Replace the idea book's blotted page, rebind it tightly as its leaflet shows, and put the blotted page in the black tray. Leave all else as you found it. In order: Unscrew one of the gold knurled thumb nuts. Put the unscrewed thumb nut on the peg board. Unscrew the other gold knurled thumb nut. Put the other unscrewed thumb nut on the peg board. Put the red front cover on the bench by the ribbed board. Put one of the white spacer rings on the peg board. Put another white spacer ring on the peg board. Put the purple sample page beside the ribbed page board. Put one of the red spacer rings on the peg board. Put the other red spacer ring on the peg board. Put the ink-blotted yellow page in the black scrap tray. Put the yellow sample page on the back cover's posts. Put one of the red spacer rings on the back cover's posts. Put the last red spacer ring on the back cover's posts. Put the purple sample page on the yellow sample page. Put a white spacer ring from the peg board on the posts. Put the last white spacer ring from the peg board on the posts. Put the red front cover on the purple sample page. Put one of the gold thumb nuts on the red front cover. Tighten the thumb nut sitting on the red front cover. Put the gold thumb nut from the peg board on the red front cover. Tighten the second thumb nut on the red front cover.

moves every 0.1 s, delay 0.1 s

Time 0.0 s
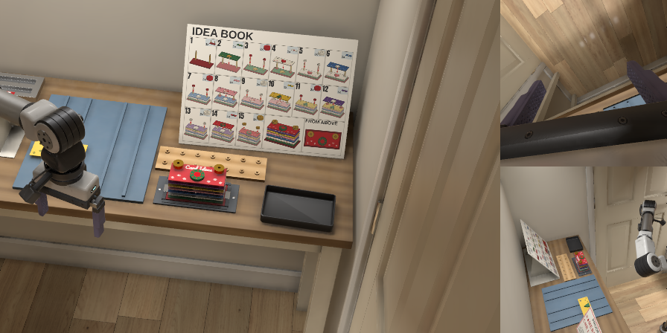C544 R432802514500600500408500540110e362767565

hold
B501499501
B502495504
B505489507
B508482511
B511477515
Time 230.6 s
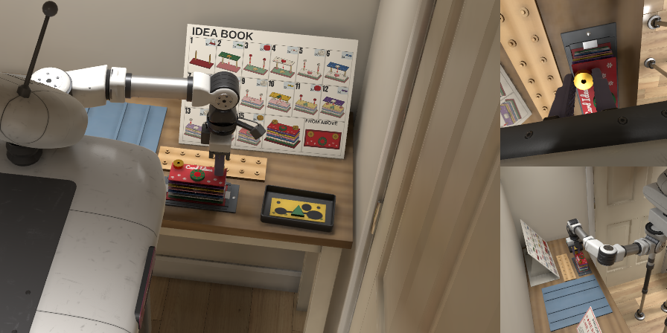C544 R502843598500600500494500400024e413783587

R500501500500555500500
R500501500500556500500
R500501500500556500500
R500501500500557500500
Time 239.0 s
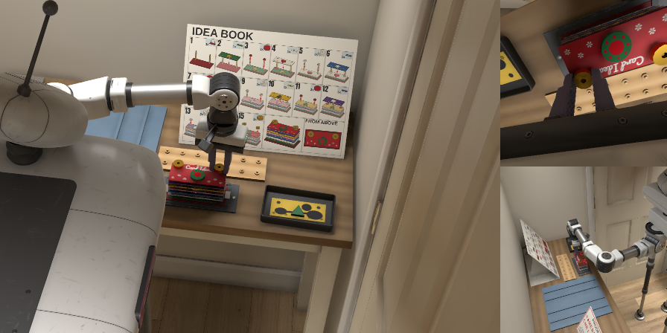C544 R502843598500600501405500530022e413795589

R500501499500559500500
R500501499500555500510
R499501499500536500500
hold
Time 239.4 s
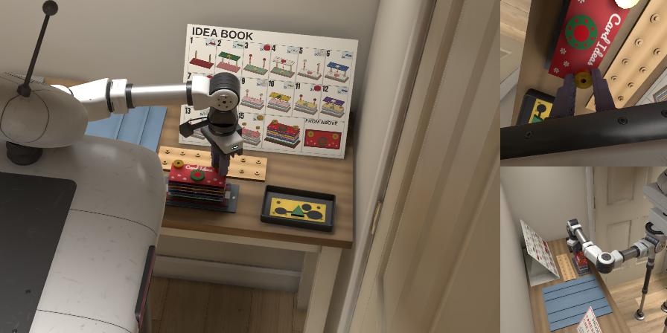C544 R503843598500600500456500590022e414796589

hold
hold
hold
R500500500500477500500e500502500
R500500500500454500500
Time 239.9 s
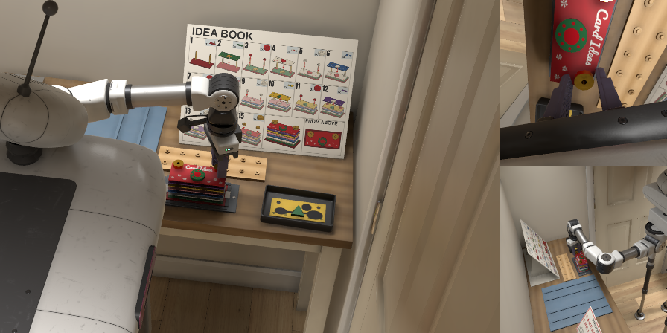C544 R502843598500600500468500595032e413797589

R501500500500443500500
R501500501500442500500
R500500500499442500500
R500500500500442500500
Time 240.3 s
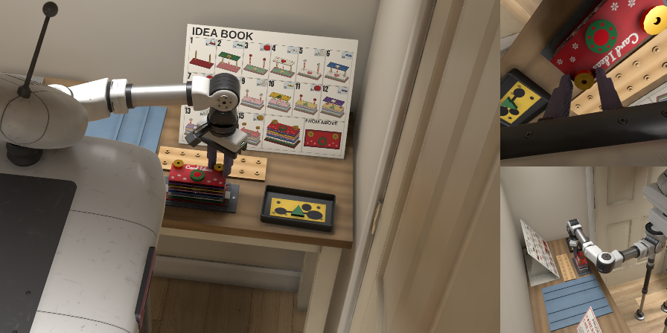C544 R503843598500600500414500551032e414796589

R500500500500442500500
R500500500500442500500e500498500
R500500500500441500500
R500500500500441500500
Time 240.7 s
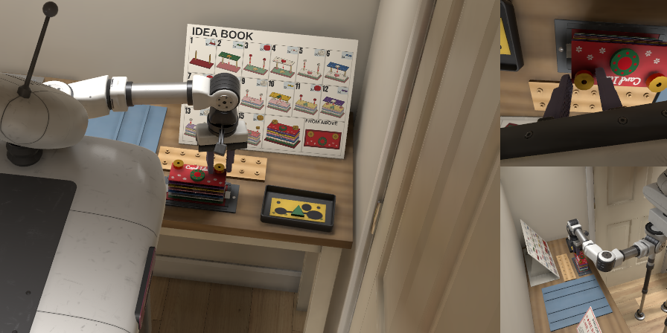C544 R502843598500600500404500472032e413794589

R500500500500442500500
R500500500500442500500
R500500500500442500500
R500499500500442500500
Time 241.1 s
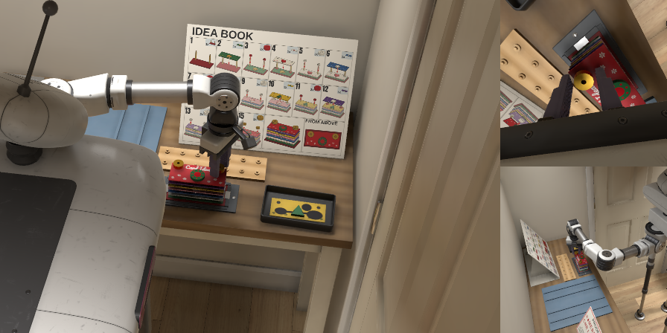C544 R503844598500600500456500410032e413791589

R500500500500442500500
R500500500501441500500
R500500500501441500500
R500500500500442500500
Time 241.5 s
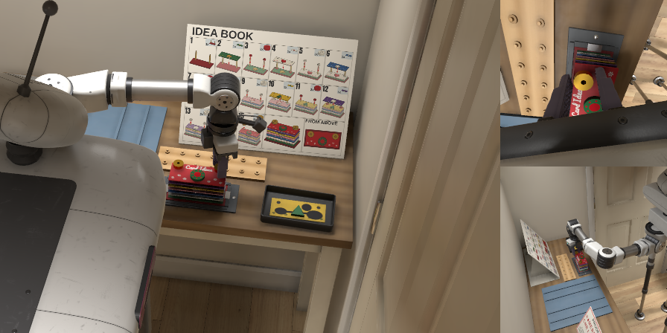C544 R503844598500600500536500407032e413788588

R500500500500442499500
R500499501500442500500e499494498
R500499500500442500500
R500500500500442500500
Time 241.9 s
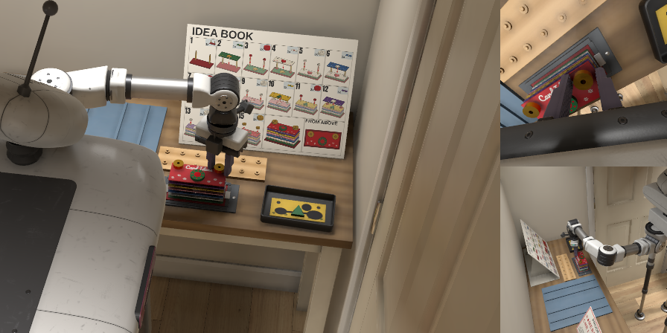C544 R502843598500600500593500463032e413784587

R500500500500442500500
R500500500500442500500
R500500500500442500500
R500500500500442500500
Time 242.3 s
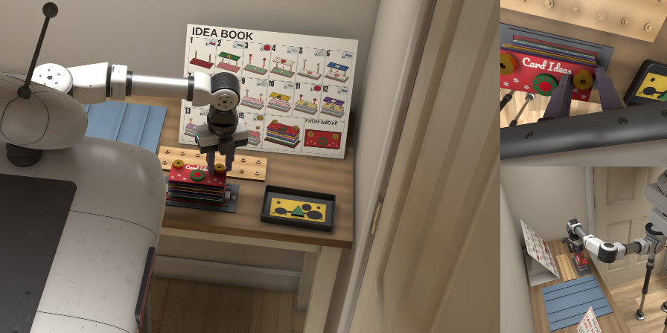C544 R502844598500600500591500542032e413779586

R500499500500441500500
R500500500500445500500e501490497
R500500500500464500500
hold
